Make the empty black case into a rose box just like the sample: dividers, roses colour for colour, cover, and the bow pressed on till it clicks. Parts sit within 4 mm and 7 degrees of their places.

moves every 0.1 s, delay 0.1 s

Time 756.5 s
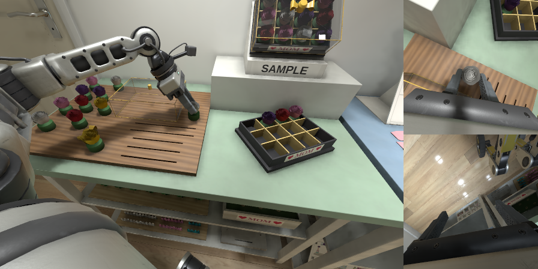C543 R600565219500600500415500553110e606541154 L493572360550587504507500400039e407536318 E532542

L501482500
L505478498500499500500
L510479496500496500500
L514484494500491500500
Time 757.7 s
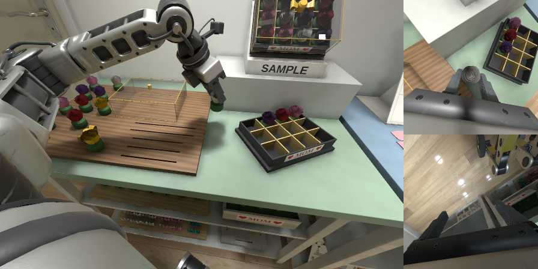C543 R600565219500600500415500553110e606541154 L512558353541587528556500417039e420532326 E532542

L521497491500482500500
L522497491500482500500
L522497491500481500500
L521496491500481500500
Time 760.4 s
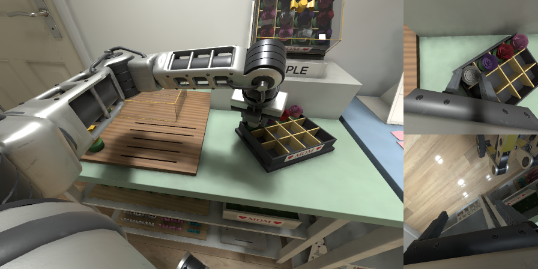C543 R600565219500600500415500553110e606541154 L537572342521587545590500457039e456536334 E532542

hold
L500501500500500500515
hold
hold
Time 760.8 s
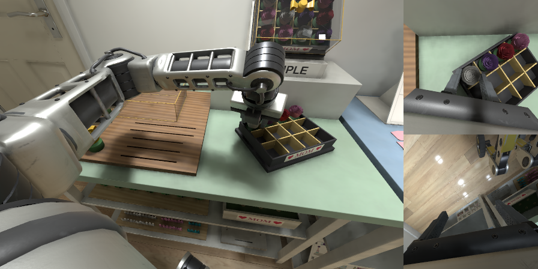C543 R600565219500600500415500553110e606541154 L537572342521587545590500457055e456536334 E532542

hold
L501494500
L500485500e500488501
L497476500e497484501
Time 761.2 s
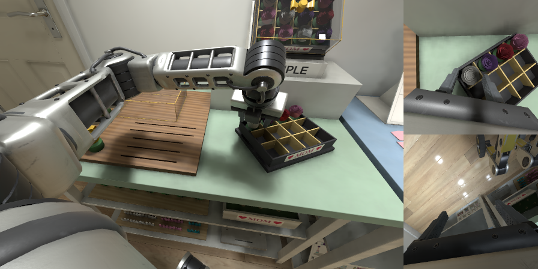C543 R600565219500600500415500553110e606541154 L537571342521587545590500457054e456536334 E532542

L491469501e493486501
L478469501e481488500
L463476502e467490498
L453484503
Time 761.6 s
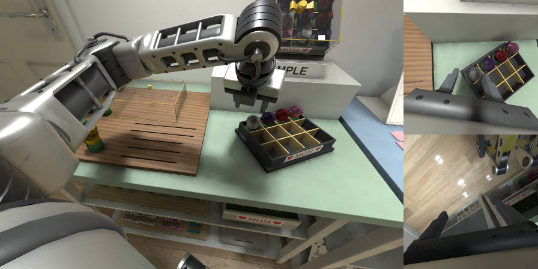C543 R600566219500600500415500553110e606541154 L530559343522586545590500457054e452530335 E532542

L448490503
L446494503
L446499503
L446501503499500500503
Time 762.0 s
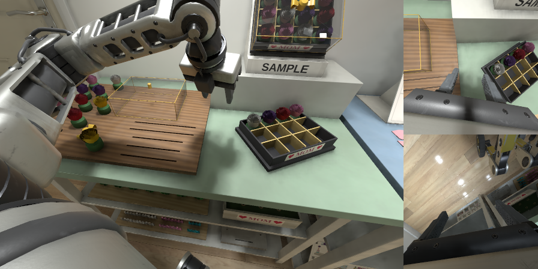C543 R600564219500600500415500553110e606541155 L507553344522586546590500457054e430528331 E532542

L445502503e443500467
L445503503
L446504503
L446504503
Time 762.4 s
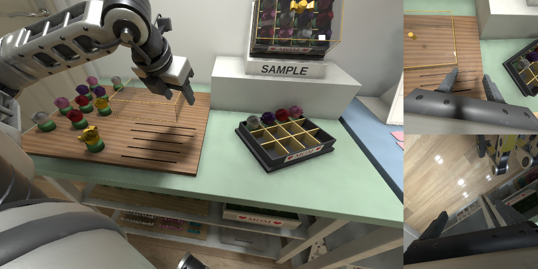C543 R600566219500600500415500553110e606541154 L483556345522587545590499457057e405530316 E532542

L446504503
L446505503
L446505503e474501445
L446505503e481502447
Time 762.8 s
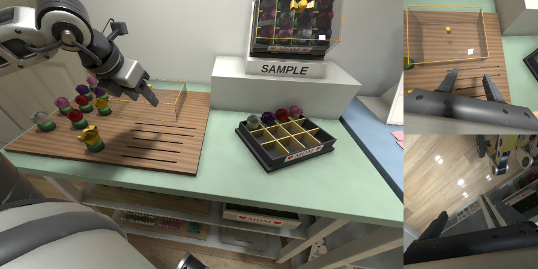C543 R600566219500600500415500553110e606541154 L459557346522587545590499457057e387528292 E532542

L446505504e487500451
L446506503e492501457
L447505503e495503462
L447505503500499501503e497504468
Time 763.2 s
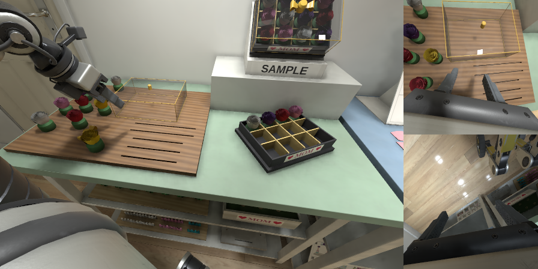C543 R600566219500600500415500553110e606542154 L435560347522587545590499457057e380529270 E532542

L446505503e499504474
L450505503500500500500e499505480
L457505502e500504486
L467504502e500502490
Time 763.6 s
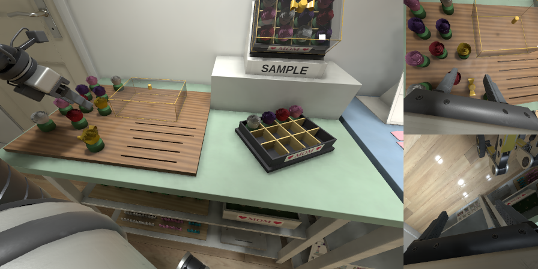C543 R600565219500600500415500553110e606541154 L413562349522587545591499458060e380531258 E532542

L477502501e500501495
L487501501e500502497
hold
hold
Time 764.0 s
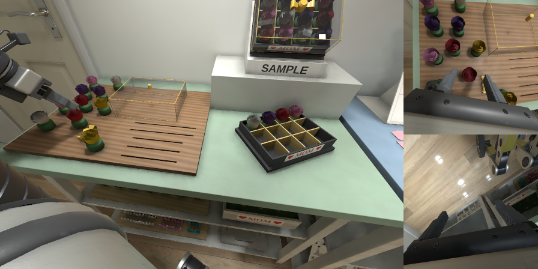C543 R600565219500600500415500553110e606541155 L404562349522587545591499458060e380532255 E532542

hold
L500500500
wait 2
L501507500500502500500
L501514500500505501500
L500517500500507500500
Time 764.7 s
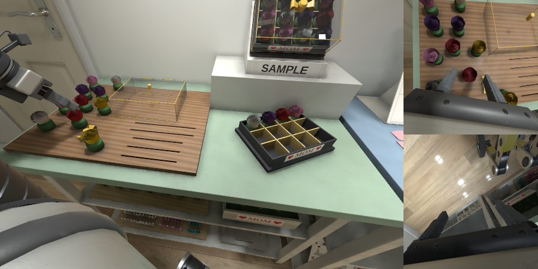C543 R600565219500600500415500553110e606541155 L404564349522587545590499457060e380532255 E532542

L500517500501507500500
L500514500501504500500
L501511500
hold
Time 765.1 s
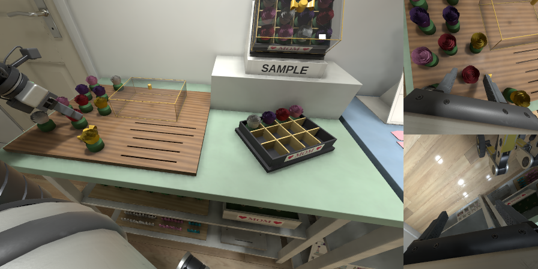C543 R600565219500600500415500553110e606541155 L404571349526587543586500449060e380533254 E532542

L500502500
hold
L500500500500500500460
L500500500500500500460
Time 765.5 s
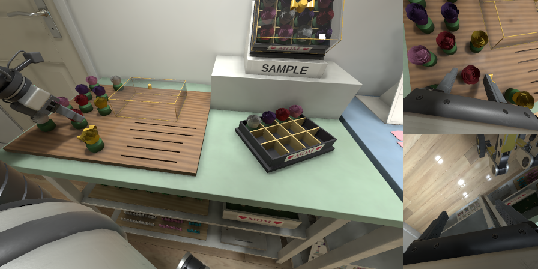C543 R600565219500600500415500553110e606541155 L404572349526586543586500449060e380533254 E532542

L500500500500500500460
L500500500500500500490
L500500500499500500490
L500500500499500500490
hold
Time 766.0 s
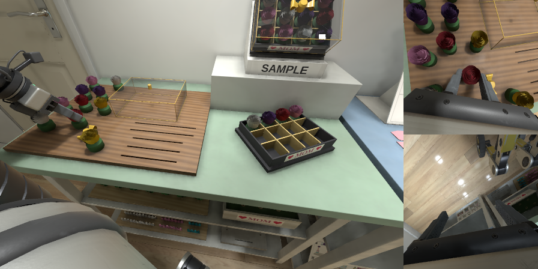C543 R600565219500600500415500553110e606541155 L404572349526587543586500449039e380533255 E532542

hold
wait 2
L500492500
L501483500
L505479499e500500504
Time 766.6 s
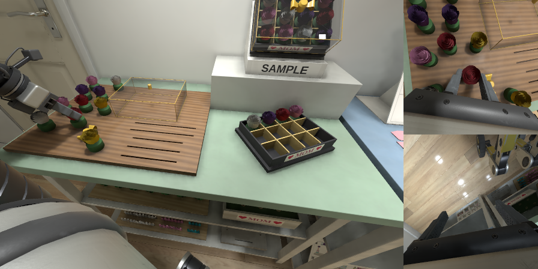C543 R600565219500600500415500553110e606541154 L404570349526587543586500449039e380533255 E532542

L511479499
L525481499
L539484499
L547488499500499500500
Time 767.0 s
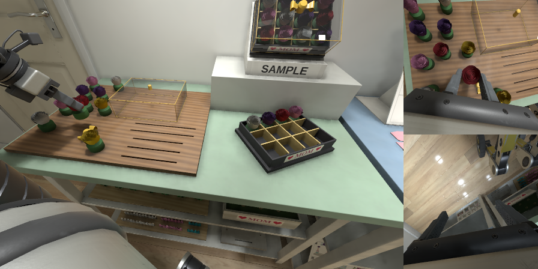C543 R600566219500600500415500553110e606542154 L413562349525587543586500449039e380532257 E532542

L550491498e500497520
L552492498e502499528
L552493498500499500500
L551493498
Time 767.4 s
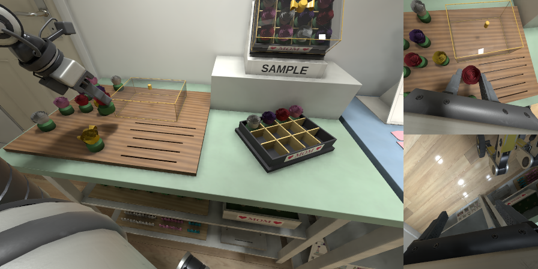C543 R600565219500600500415500553110e606541154 L435557348525587543587500450039e380530267 E532542

L551493498500499499500
L552494498
L552494498500499500500
L552495498
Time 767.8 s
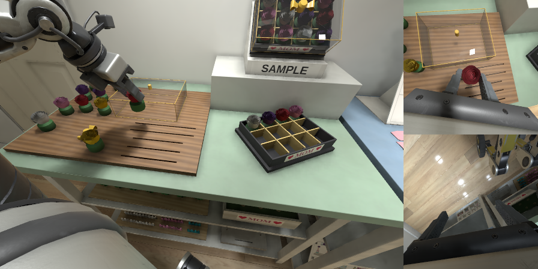C543 R600565219500600500415500553110e606541154 L458554347524587543587500451039e384528285 E532542

L552496498
L551496498500499499500
L552496498e544502548
Re500501501 L552497498501499500500e549499544
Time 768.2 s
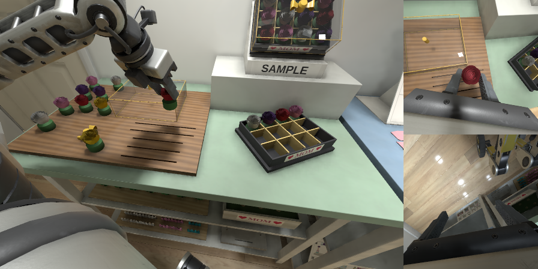C543 R600565219500600500415500553110e606542154 L480552346524587543588500453039e398530309 E532542

L552499498501499500500e553498538
L552499498500499500500e553497532
L552499498e554496526
L552499498501499499500e554499521
